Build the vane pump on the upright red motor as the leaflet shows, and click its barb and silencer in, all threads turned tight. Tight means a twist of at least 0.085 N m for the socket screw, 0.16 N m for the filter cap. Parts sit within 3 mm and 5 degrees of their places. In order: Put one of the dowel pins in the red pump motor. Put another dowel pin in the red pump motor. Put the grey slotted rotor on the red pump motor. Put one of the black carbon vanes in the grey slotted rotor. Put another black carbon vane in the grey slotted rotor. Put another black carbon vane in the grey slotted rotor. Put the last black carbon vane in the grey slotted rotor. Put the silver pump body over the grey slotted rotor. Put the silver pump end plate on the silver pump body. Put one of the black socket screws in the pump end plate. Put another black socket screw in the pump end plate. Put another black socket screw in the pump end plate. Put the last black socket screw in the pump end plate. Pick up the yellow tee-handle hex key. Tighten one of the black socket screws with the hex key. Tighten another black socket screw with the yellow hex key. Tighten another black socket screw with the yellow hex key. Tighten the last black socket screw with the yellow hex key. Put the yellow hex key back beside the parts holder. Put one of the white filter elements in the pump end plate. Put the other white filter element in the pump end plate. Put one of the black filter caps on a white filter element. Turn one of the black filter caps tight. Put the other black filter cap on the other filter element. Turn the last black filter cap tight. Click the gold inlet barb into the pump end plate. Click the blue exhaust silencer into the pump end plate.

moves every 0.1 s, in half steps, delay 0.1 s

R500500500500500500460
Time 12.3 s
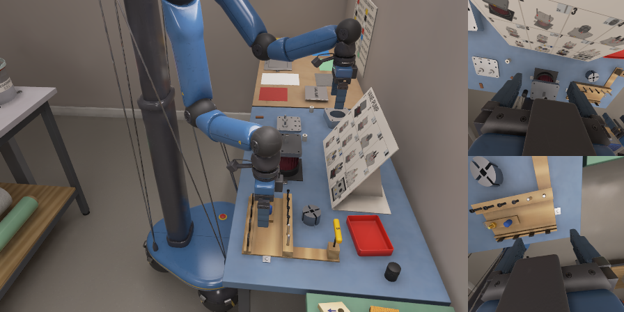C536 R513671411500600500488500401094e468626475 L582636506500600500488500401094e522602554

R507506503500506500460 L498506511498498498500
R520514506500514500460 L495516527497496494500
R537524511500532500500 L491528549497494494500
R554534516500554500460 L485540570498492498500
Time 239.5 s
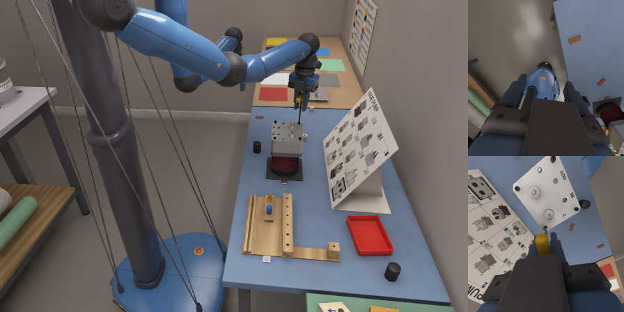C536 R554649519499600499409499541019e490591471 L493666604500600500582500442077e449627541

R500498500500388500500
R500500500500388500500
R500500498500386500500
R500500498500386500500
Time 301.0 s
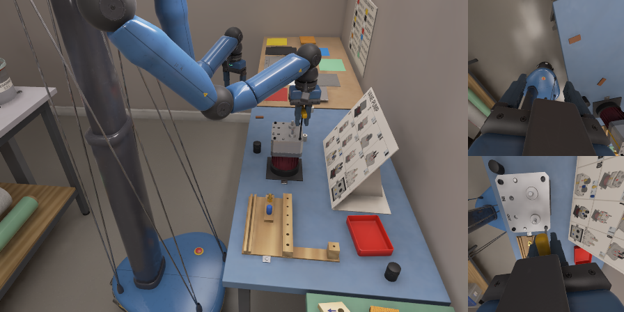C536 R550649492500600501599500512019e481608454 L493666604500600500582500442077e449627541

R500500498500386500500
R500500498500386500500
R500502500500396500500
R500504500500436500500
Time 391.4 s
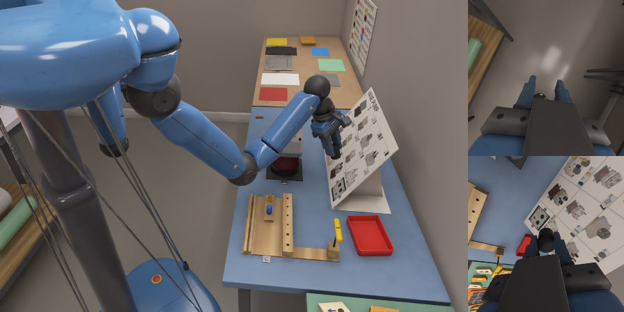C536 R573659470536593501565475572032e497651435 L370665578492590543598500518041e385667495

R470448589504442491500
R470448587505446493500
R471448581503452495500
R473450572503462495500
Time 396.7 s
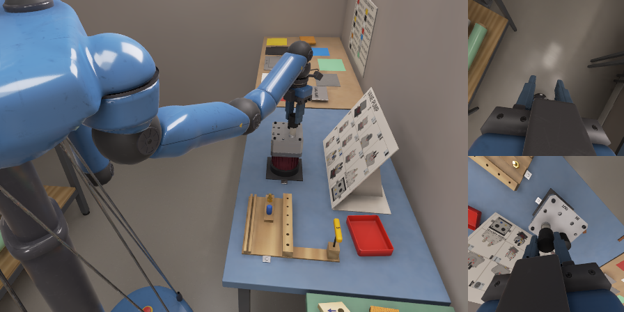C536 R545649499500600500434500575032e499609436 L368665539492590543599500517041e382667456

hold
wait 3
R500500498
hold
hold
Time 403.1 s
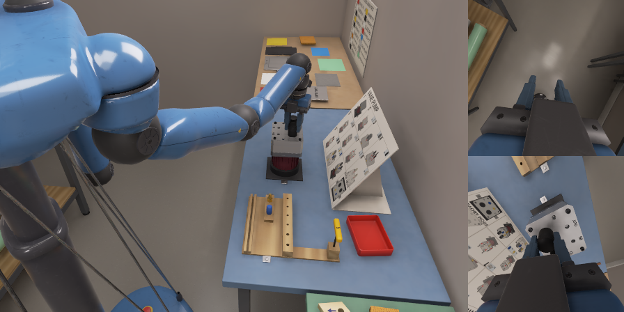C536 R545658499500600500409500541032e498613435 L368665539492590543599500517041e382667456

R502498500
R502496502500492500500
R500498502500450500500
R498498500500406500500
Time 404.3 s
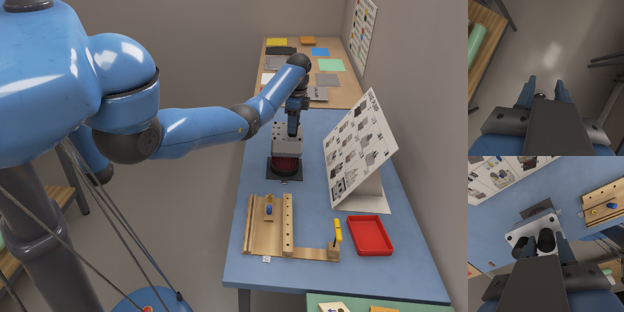C536 R545658499500600500474500403041e498612435 L368665539492590543599500517041e382667456

R500498500500384502500
R500498500500382500500
R500500500500382500500
R498500500500384500500
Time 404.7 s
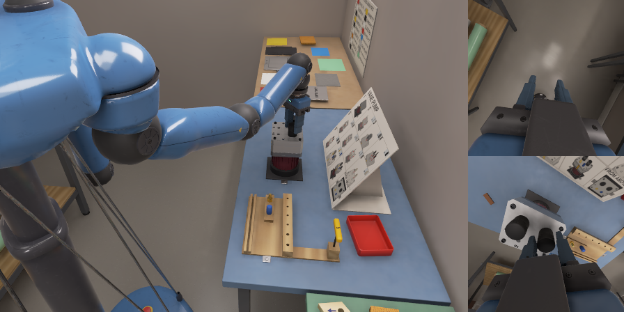C536 R545658499500600500560500420041e499612435 L368665539492590543599500517041e382667456

R498500498500384500500
R500500498500384500500
R500498500500384500500
R500498500500384500500
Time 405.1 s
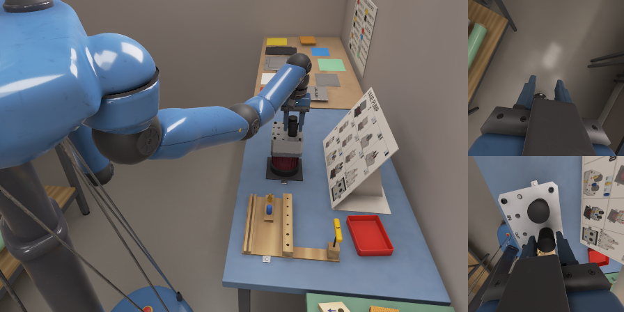C536 R545658499500600500600500497041e498612435 L368665539492590543599500517041e382667456

R500500500500384500500
R500500500500392500460
R500500500500432500500
hold
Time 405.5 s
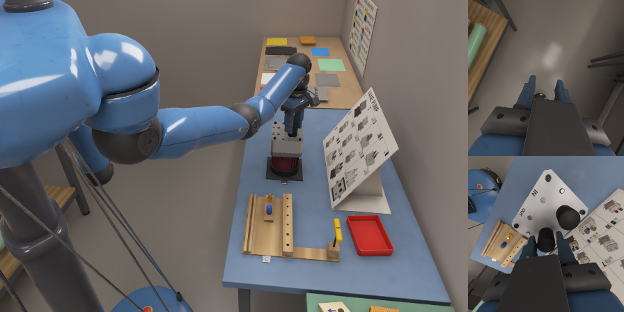C536 R545658499500600500567500574041e498612435 L368665539492590543599500517041e382667456

hold
hold
hold
R500498498500508500500
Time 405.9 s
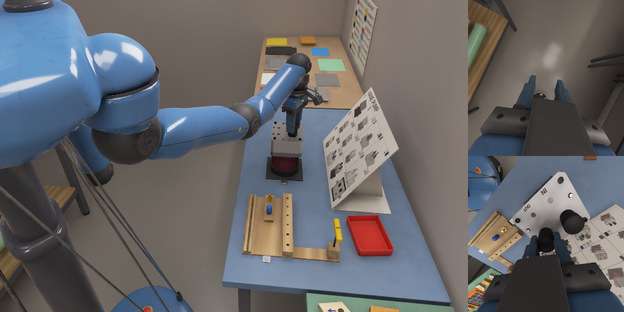C536 R545658499500600499559500581032e498612435 L368665539492590543599500517041e382667456

R500500498500550500500
R500500500500594500500
R500500500500612500500
R500500500500616500500
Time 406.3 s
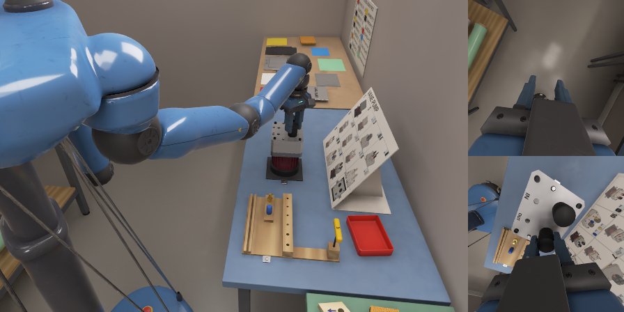C536 R545658499500600500590500544032e498612435 L368665539492590543599500517041e382667456

R500500500500616500500
R500500500500618500500
R500500500500618498500
R500500500500616498500
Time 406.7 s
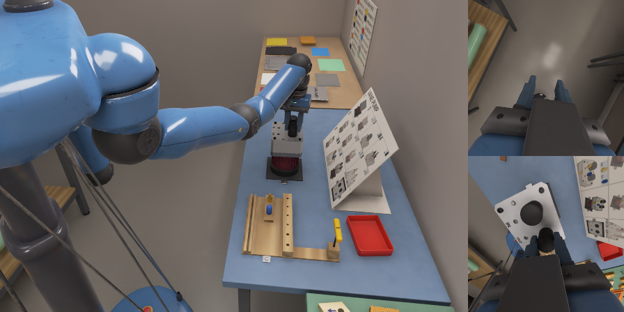C536 R545658499500600500590500457032e498612435 L368665539492590543599500517041e382667456

R500500500500616500500
R502500500500616500500
R502500500500616500500
R502500500500618500500
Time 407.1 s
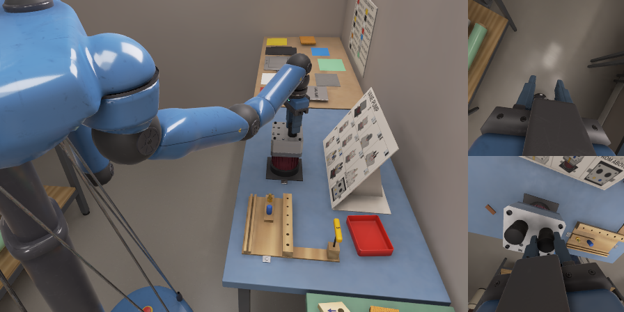C536 R545658499500600500523500403032e498612435 L368665539492590543599500517041e382667456

R502500500500618500500
R502500500500616500500
R502500498498616500500
R500500498498616500500
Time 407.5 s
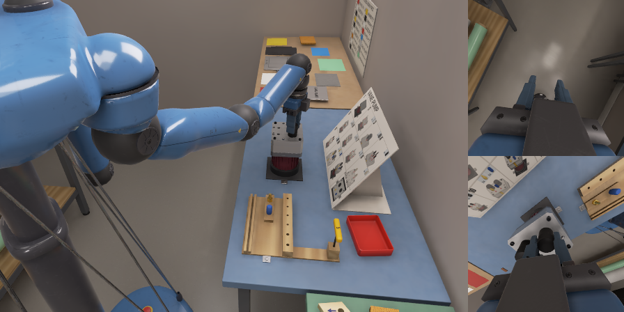C536 R545658499500600500438500421032e498613435 L368665539492590543599500517041e382667456

R500500498500618500500
R500500498500618500500
R500500498498616500500
R500500498500608500500
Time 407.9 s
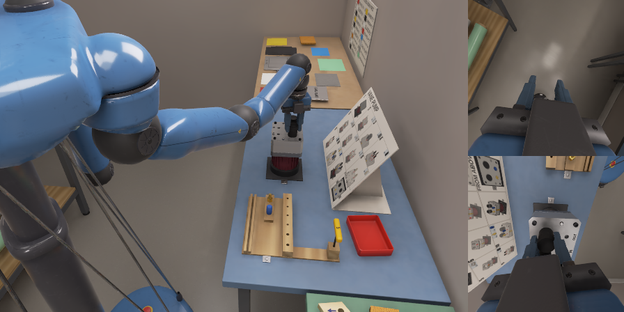C536 R545658499500600500400500500032e498613435 L368665539492590543599500517041e382667456

R500500498500568500500
hold
hold
hold
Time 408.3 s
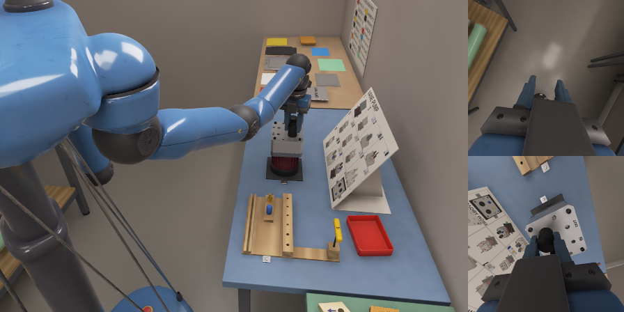C536 R545658499501600500408500540032e498613435 L368665539492590543599500517041e382667456

R500500498500500500510
R500500498500500500508
hold
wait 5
R500498500500474500500
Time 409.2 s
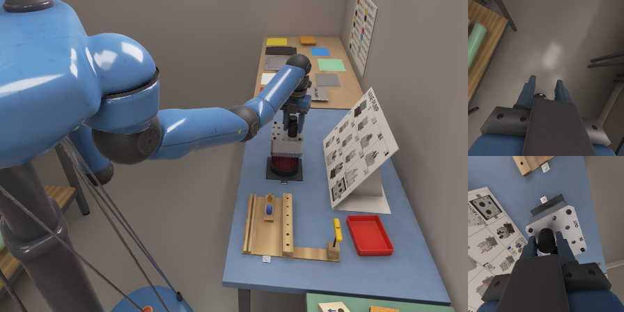C536 R545659498500600500408500540040e498613434 L368665539492590543599500517041e382667456

R500498500500426500500
R500498500500394500500
R500498500500384500500
R500498500500384500500
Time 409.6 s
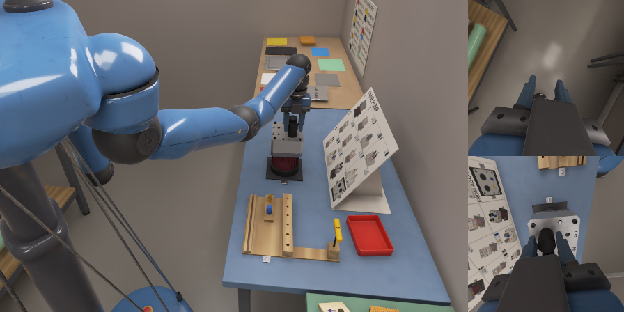C536 R545658498500600500400500493040e498613434 L368665539492590543599500517041e382667456

R500500500500384500500
R500500500500384500500
R500498500500384500500
R500498500500382500500
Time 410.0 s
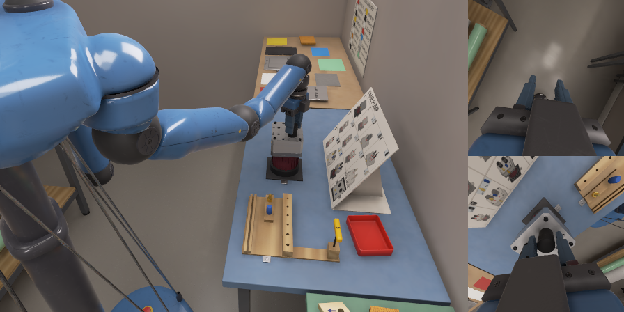C536 R545658499500600500444500417040e498613435 L368665539492590543599500517041e382667456

R500500500500382500500
R500500500500384500500
R500500500500384500500
R498500500500384500500
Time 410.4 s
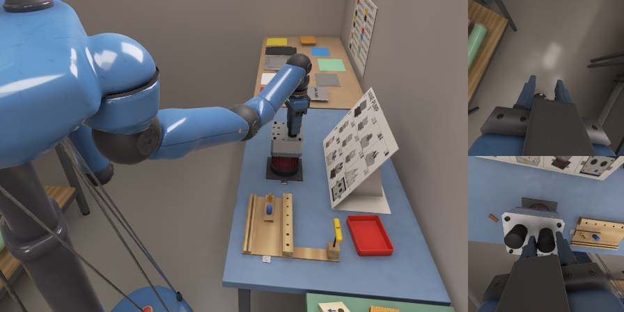C536 R545658499500600500530500405040e498613435 L368665539492590543599500517041e382667456

R498498500500384500500
R500498500500384500500
R500500498500384500500
R500500498500384500500
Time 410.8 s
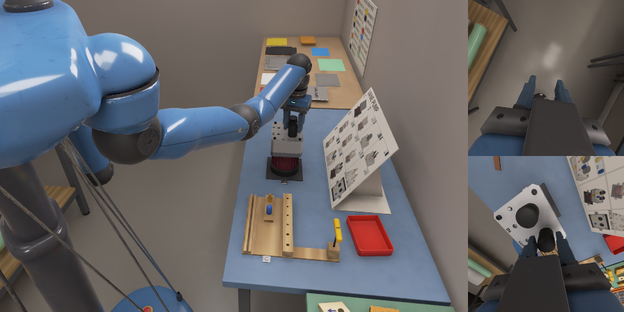C536 R545658499500600500593500464040e498612435 L368665539492590543599500517041e382667456

R500500500500382500500
R500500500500382498500
R498500498500384498500
R498500498500412500460
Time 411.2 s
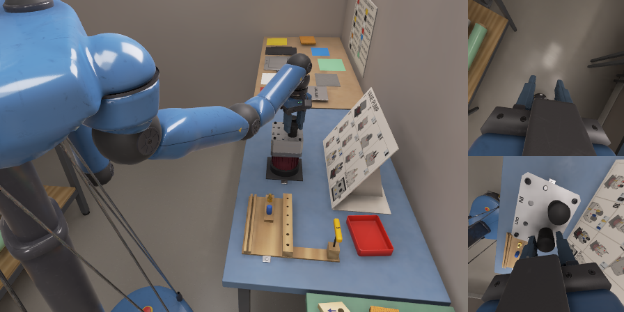C536 R545658499500600500586500551040e498612435 L368665539492590543599500517041e382667456

R500498500500458500500
hold
hold
hold
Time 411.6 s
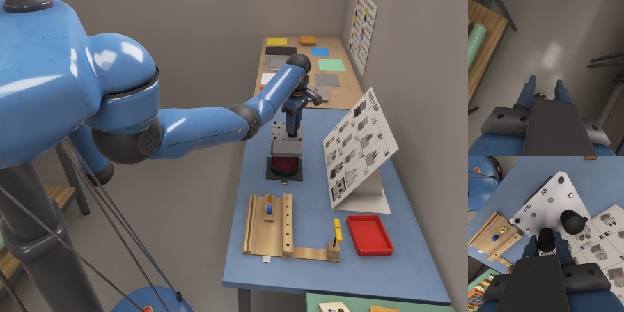C536 R545658499500600500559500581032e498612435 L368665539492590543599500517041e382667456

hold
R500500498500526500500
R500500500500574500500
R500502500500606500500
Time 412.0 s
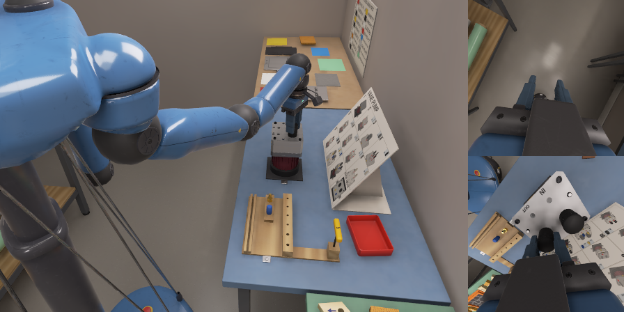C536 R545658499500600500566500576032e498613435 L368665539492590543599500517041e382667456

R500502500500616500500
R500502500500616500500
R500502500500616500500
R500502500500616500500
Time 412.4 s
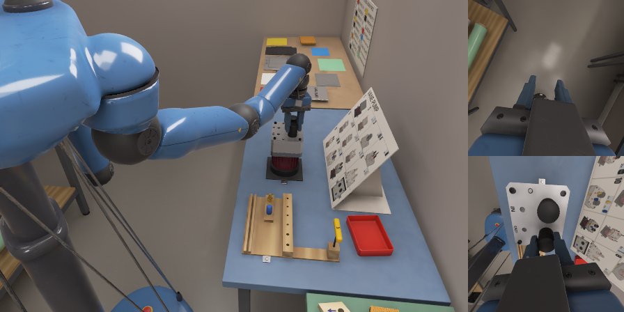C536 R545658499500600500600500500032e498612435 L368665539492590543599500517041e382667456

R500502500500618500500
R500502500500618500500
R500502500500616500500
R502502500500616500500
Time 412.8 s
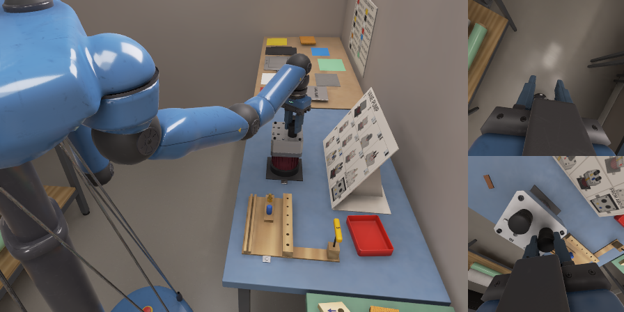C536 R545658499500600500562500422032e498612435 L368665539492590543599500517041e382667456

R502502500500618500500
R502502500500618500500
R502502500500616500500
R502502500500616500500
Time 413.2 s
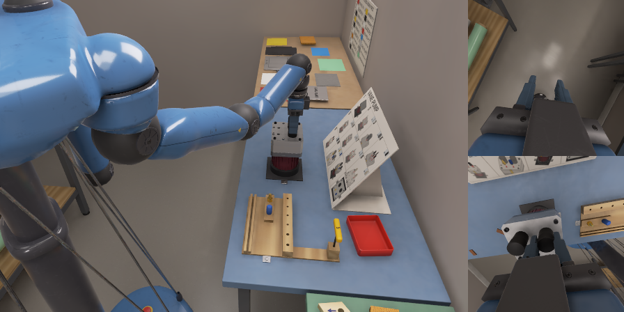C536 R545659499500600500478500403032e498612435 L368665539492590543599500517041e382667456

R502502498500616500500
R500502498500616500500
R500502498498618500500
R500502498500618500500
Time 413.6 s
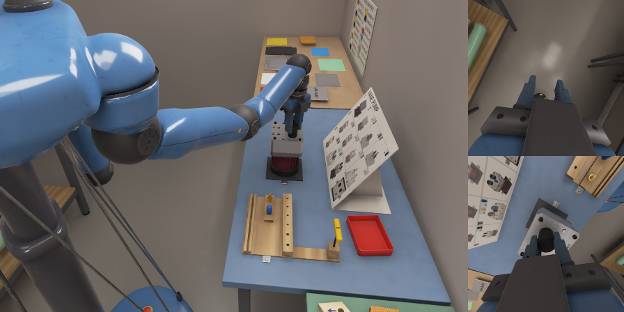C536 R545659499500600500410500456032e498613435 L368665539492590543599500517041e382667456

R500502498500616500500
R500502498498590500500
R500502498498542500500
R500502498500510500500
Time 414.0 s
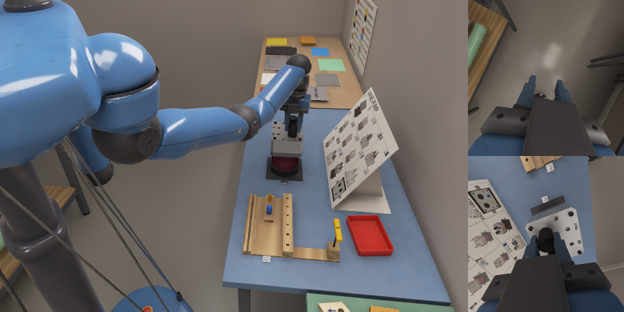C536 R545659499500600500407500536032e498613435 L368665539492590543599500517041e382667456

hold
hold
R500502498498498500510
R500502498498498500508
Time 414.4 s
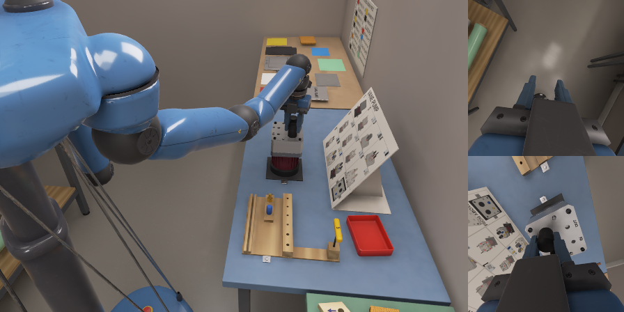C536 R545659499500600501408500540032e498613435 L368665539492590543599500517041e382667456

hold
R502500498500500500500
R500496500500474500500
R500496500500424500500
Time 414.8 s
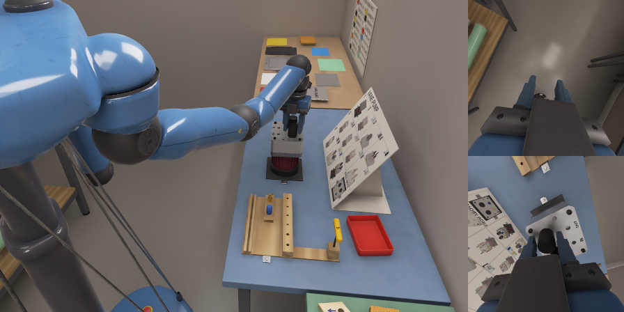C536 R545659498500600500408500540040e498613435 L368665539492590543599500517041e382667456

R500496500500392500500
R500498500500386500500
R500500500500384500500
R500500500500382500500
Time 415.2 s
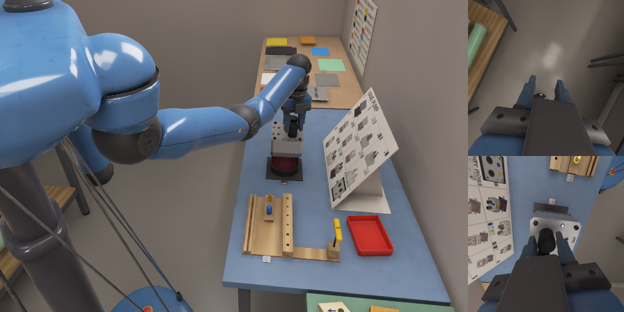C536 R545659498500600500404500471040e498613435 L368665539492590543599500517041e382667456

R500500500500384502500
R500500500500384502500
R500498500500384500500
R498500500500384500500
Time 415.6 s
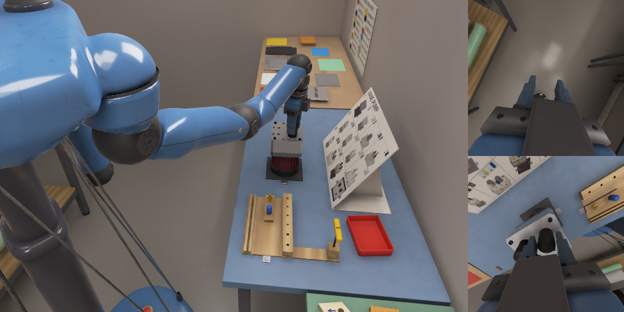C536 R545659499500600500464500407040e499612435 L368665539492590543599500517041e382667456

R498500500500382500500
R500500500500384500500
R500500500500384500500
R500498500500384500500
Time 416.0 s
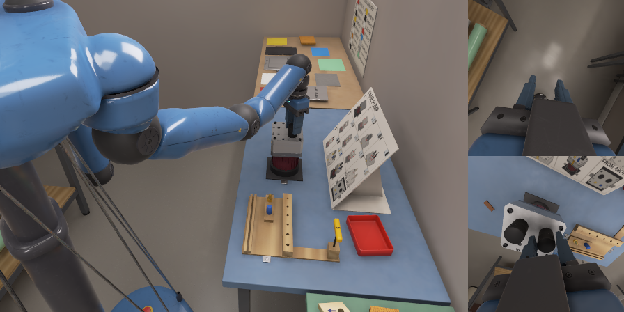C536 R545659499500600500550500413040e498612435 L368665539492590543599500517041e382667456

R498498498500384500500
R498500498500382500500
R500500500500384500500
R500498500500384500500
